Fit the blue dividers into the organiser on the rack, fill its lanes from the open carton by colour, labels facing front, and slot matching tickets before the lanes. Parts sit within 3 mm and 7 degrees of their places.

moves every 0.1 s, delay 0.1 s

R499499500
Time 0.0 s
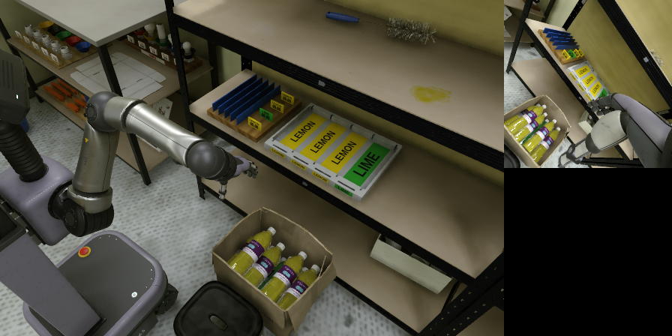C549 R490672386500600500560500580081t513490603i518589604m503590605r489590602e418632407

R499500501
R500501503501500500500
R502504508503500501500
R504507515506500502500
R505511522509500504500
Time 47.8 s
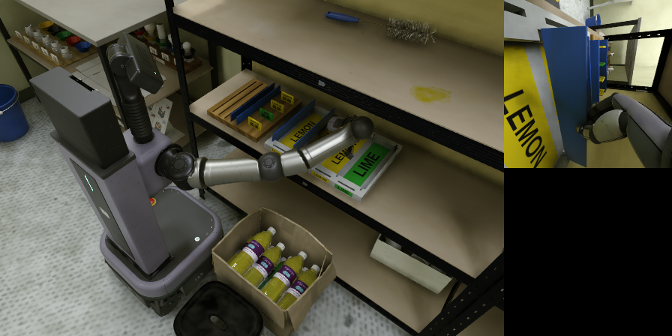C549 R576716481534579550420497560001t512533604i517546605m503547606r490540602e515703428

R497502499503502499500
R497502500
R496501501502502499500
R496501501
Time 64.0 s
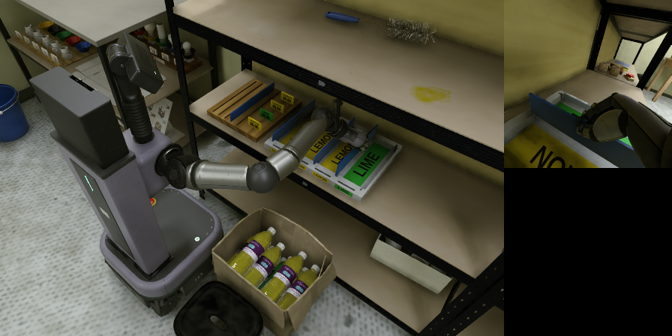C549 R595717469541581541578491438000t513532605i518546606m503545606r490545602e507694410

R500501498502499499500
hold
R500501498501498499500
R500500499
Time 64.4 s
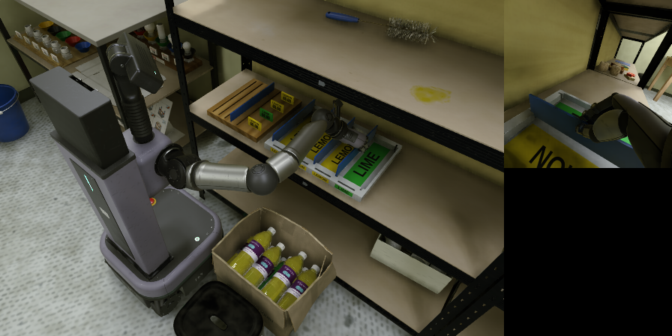C549 R595717469542581542578492438000t513532605i518546606m503545606r490545602e507695409

R499500500501500499500
R498500501
R497500500501501499500
R498501500
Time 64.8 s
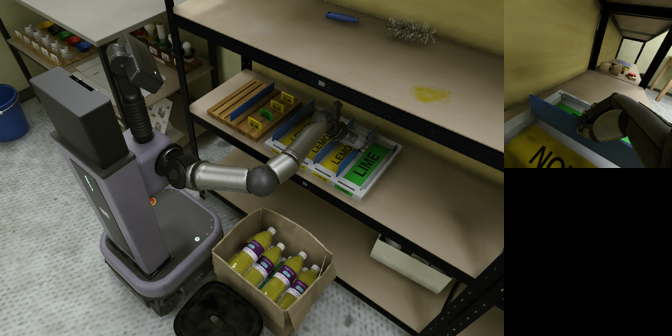C549 R595718469542580543579492439000t513532605i519546606m503545606r490545602e507696408

R499500499501500499500
R499500499
hold
hold
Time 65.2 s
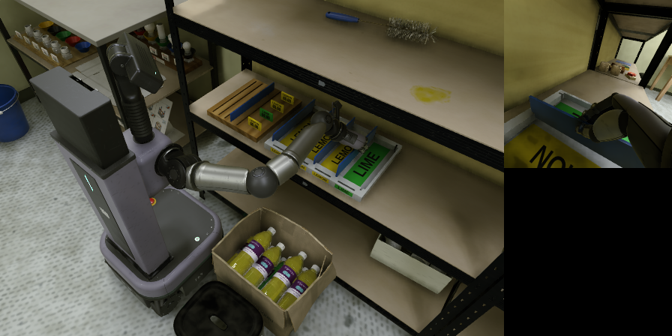C549 R595718469543579544579492439000t513532605i519546606m503545606r490545602e507696408

hold
R499497500501501500500
R499495501
hold
R499496501501501499500t501513496i498491496m500496498r500498499
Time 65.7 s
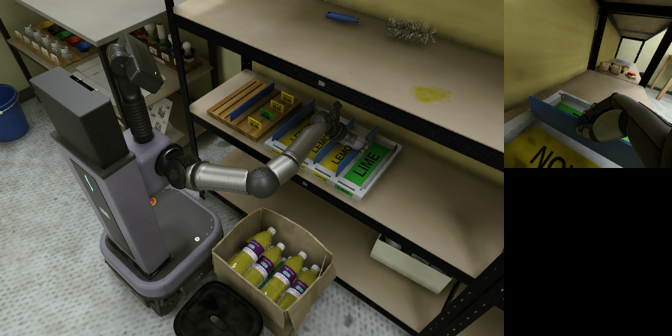C549 R595718469543579544578492438000t513532605i519546606m503545606r490545602e507696408

hold
hold
hold
hold
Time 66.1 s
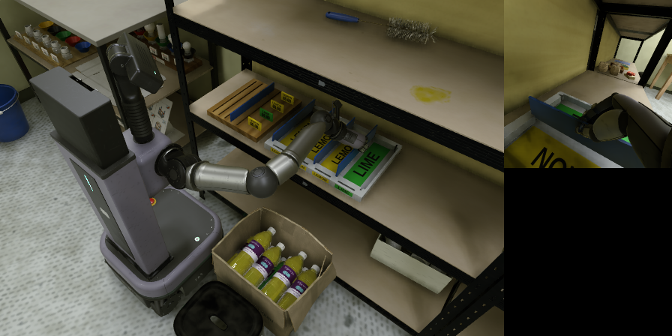C549 R595717469544578545578492438000t513532605i517545605m503545606r490544602e507696408

R499499500501500501500
R499500499502500501500
hold
R499501499502500500500
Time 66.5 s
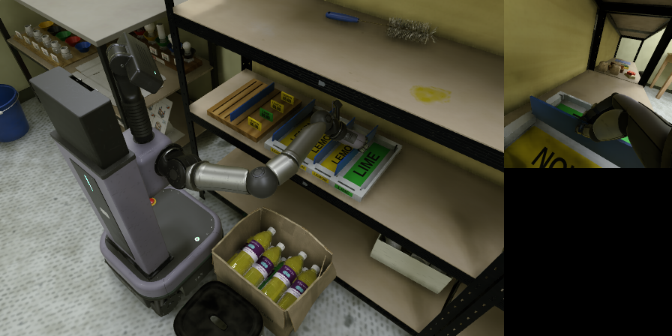C549 R595717469543578545578493437000t513532605i517545605m503545606r490544602e507696407

R499501499502500499500
R499501499502499499500
R500501499
R500500499501499499500
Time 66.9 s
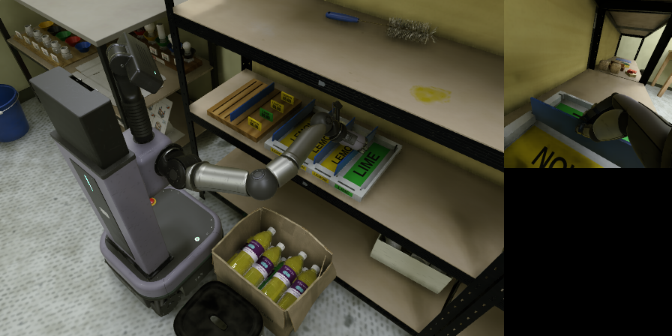C549 R595718468543577547578494438000t513532605i517546605m503545606r490544602e507698406

R499500500501500499500
R498500501501502499500
R498500501501502499500
R498500500501501499500
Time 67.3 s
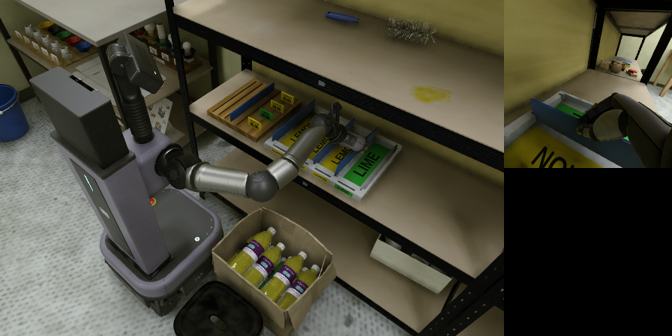C549 R595718468544576548578494437000t513532605i517546605m503545606r490544602e507698406

hold
R499500499
Rm501497499r500501500
hold
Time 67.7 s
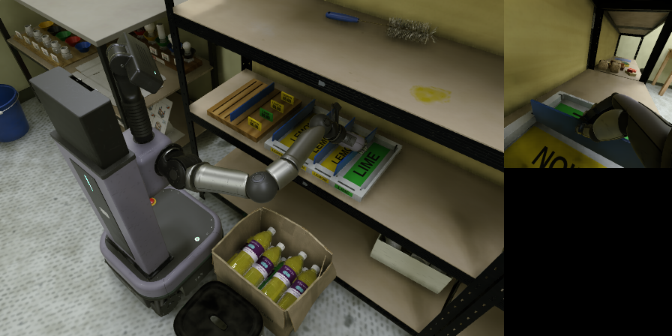C549 R594718468545575548577494437000t513532605i517546605m503545606r490544602e507699405

hold
hold
R500497502500499496500
R500495503501499493500
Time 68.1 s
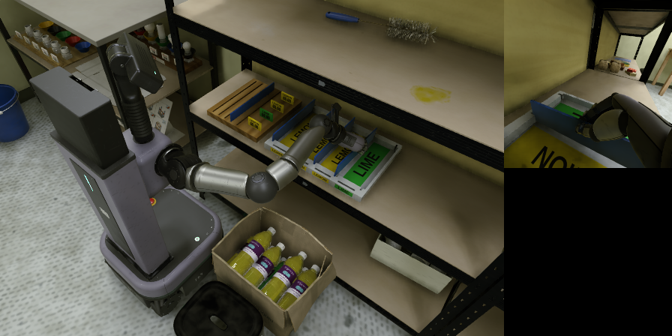C549 R595718468545575548577494437000t513532605i517546606m503545606r490545602e507699405

R500494504
hold
hold
hold
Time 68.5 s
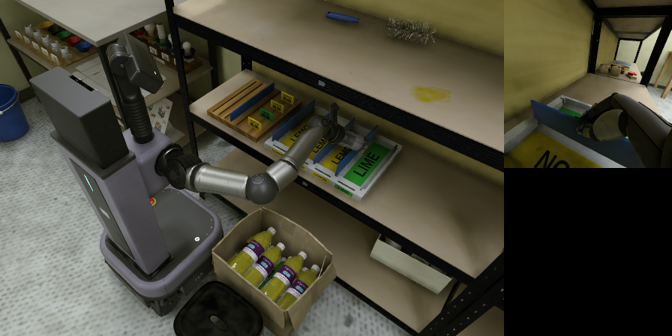C549 R595717469549572549577490438000t513532605i517546606m503545606r490545602e507700405

hold
R499500499501499499500
R498500499502499499500e500512495
R499500498503499499500
R499501498t500513495
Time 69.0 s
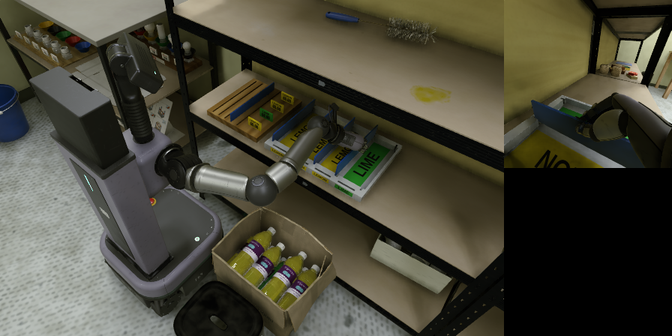C549 R595717469549571551578491438000t513533605i517546606m503545606r490545602e507701404

R500500498502499499500
R500501499
R500501499501499499500
R500500499501498499500
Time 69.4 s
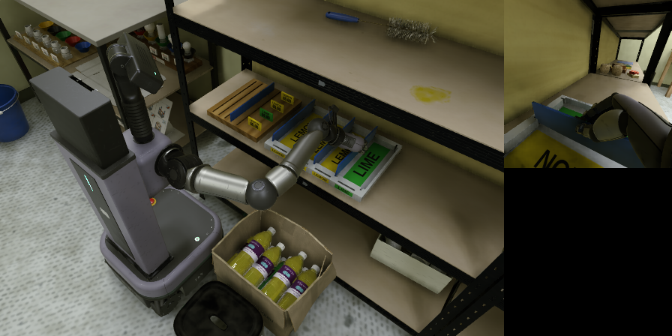C549 R595718468549570553579491439000t512533605i517546606m503545606r490545602e507704403

R499500500501500499500
R498500501501501499500
R498500501501501499500
R498501500501500498500
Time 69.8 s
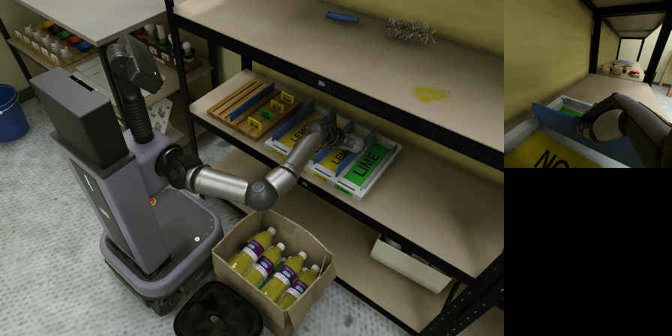C549 R595718469550569553578491438000t512533605i517546606m503545606r490545602e507705402

hold
R499500499501500499500
hold
hold
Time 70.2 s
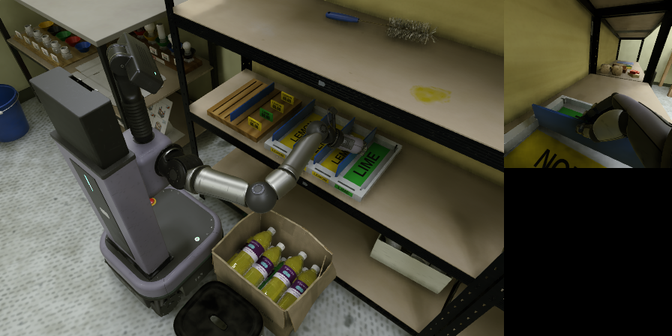C549 R594719468550568554578491439000t512533605i517546606m503545606r490545602e506706402

R500496502502501499500
R500494503503501498500
R500494503503501498500
hold
hold
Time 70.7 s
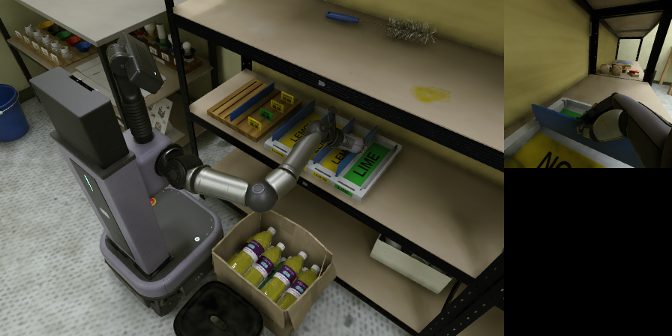C549 R595717469552566555578491438000t512533605i517546606m503545606r490545602e506705402

hold
R501497501501500502500
R501496501501500503500
R500496501500501503500
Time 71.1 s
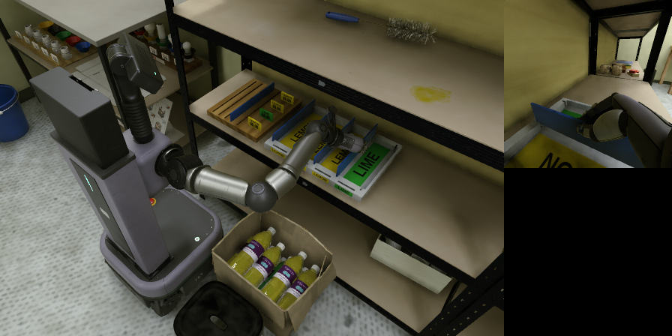C549 R595717469551566556578493437000t512533605i517546606m503545606r489545602e507705402

R498497501
R498498501
R499498501500501500500
hold
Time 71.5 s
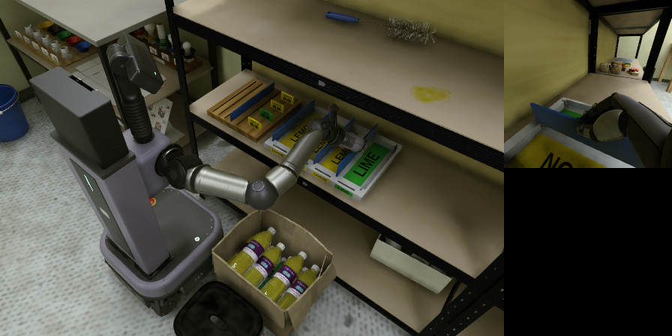C549 R595716469550567555577494437000t512533605i517546605m503545606r489546602e507704403

Rt502513495i500492497r500498499
hold
hold
R499500500501500500500r501500500
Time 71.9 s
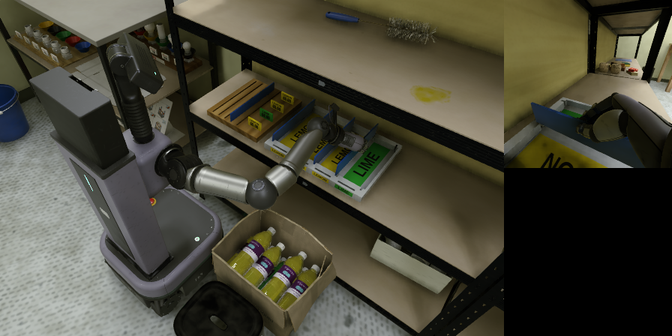C549 R595716469551567555577494436000t512533605i517546606m503545606r489545602e507703403

R499501499501499500500
hold
R500501499501499500500
R500501499501499499500
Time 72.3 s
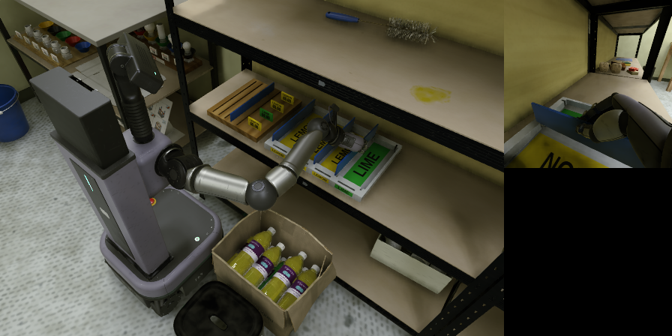C549 R595717469550566556577495437000t512533605i517546606m503545606r490545602e507704402

R500502499502499499500
R500501499
R500501499501499499500
R499500500501500499500
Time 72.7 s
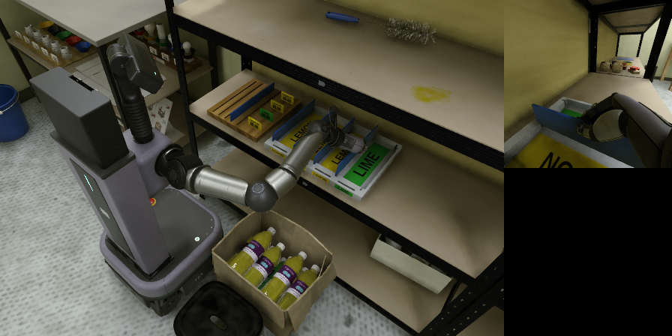C549 R595717469550565557578495437000t513533605i517546606m503545606r490545602e506706402

R498500501501501499500
R498500501501501499500
R498501500501500499500
hold
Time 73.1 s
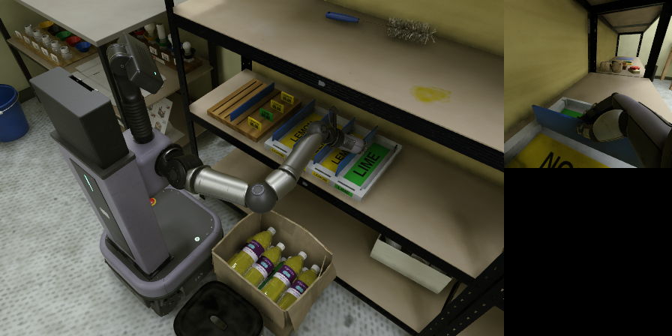C549 R595718469551564558578495437000t513533605i517546606m503545606r490546602e506706401

hold
hold
hold
R499497500500500498500
R499496501499500497500
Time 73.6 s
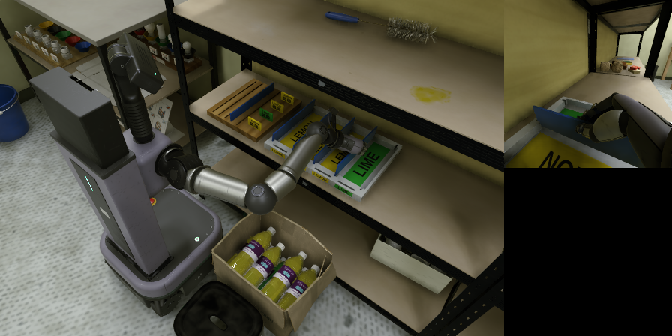C549 R595718469551564558578495437000t513533605i517546606m503545606r490545602e506707401

R500495501499499497500
R502496502
R502497501500498499500
R501498501
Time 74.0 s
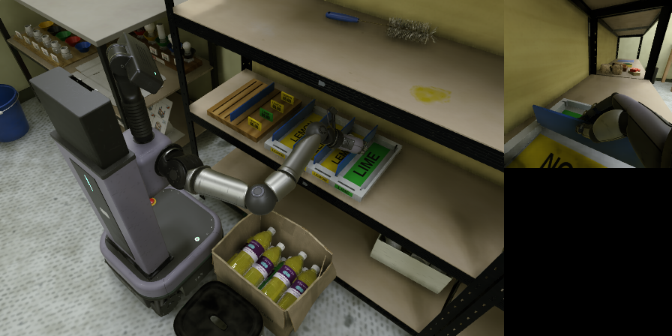C549 R595717469552563558578492438000t513533605i517546606m503545606r490545602e506707401

hold
hold
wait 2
R499500500501500499500
R499502500
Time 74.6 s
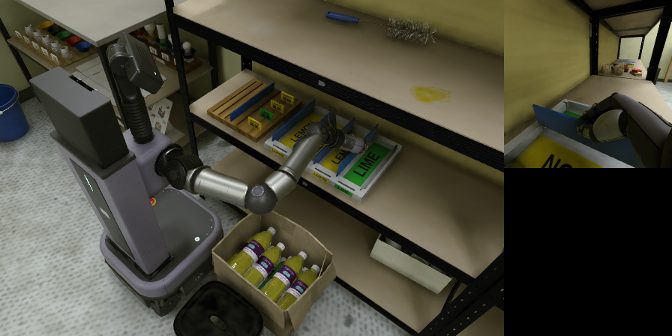C549 R595717469551563558579493439000t512533605i517546606m503545606r490545602e506707401

R499503500
R499504500501500499500
hold
hold
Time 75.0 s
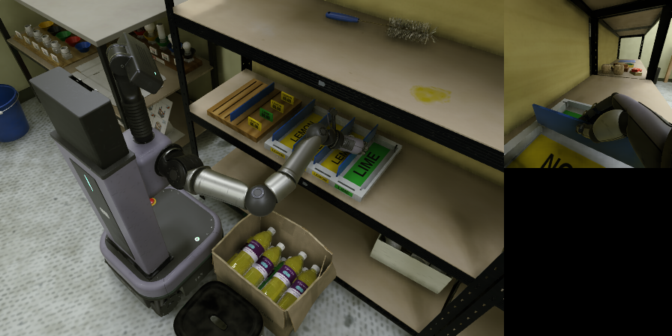C549 R595718469552562559579492439000t512533605i517546606m503545606r490546602e506708400

hold
hold
R500503501
R500506501499500500500
R500508501498500501500
